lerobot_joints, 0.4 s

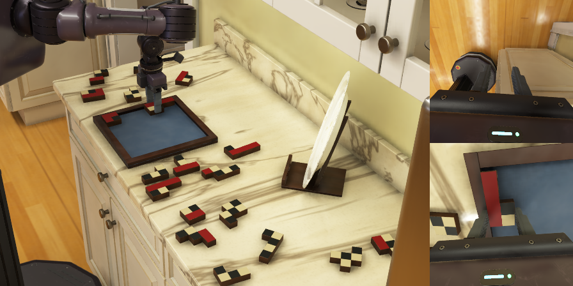R joints 87 55 -109 111 -70 -9 -10, 414 -240 34, 0 0 -100, -45 -89 0, 46. L joints 105 51 -125 93 -66 8 11, 500 309 78, 0 0 -100, 86 -50 0, 37. Torso joints 851. Base. Camera -963 -1425 1096, 68 47 -55, 57 -82 0
{"right_j1.pos": 87.2, "right_j2.pos": 55.3, "right_j3.pos": -109.0, "right_j4.pos": 110.5, "right_j5.pos": -70.4, "right_j6.pos": -9.2, "right_j7.pos": -9.5, "right_grip.pos": 42, "left_j1.pos": 104.9, "left_j2.pos": 50.9, "left_j3.pos": -124.7, "left_j4.pos": 93.3, "left_j5.pos": -66.2, "left_j6.pos": 8.1, "left_j7.pos": 11.0, "left_grip.pos": 34, "t1.pos": 851.5, "forward.pos": 0.0, "left.pos": 0.0, "turn_left.pos": 0.0}

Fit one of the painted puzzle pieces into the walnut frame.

{"right_j1.pos": 87.2, "right_j2.pos": 55.2, "right_j3.pos": -108.9, "right_j4.pos": 110.5, "right_j5.pos": -70.5, "right_j6.pos": -9.2, "right_j7.pos": -8.9, "right_grip.pos": 56, "left_j1.pos": 104.9, "left_j2.pos": 50.9, "left_j3.pos": -124.7, "left_j4.pos": 93.3, "left_j5.pos": -66.2, "left_j6.pos": 8.1, "left_j7.pos": 11.0, "left_grip.pos": 34, "t1.pos": 851.5, "forward.pos": 0.0, "left.pos": 0.0, "turn_left.pos": 0.0}
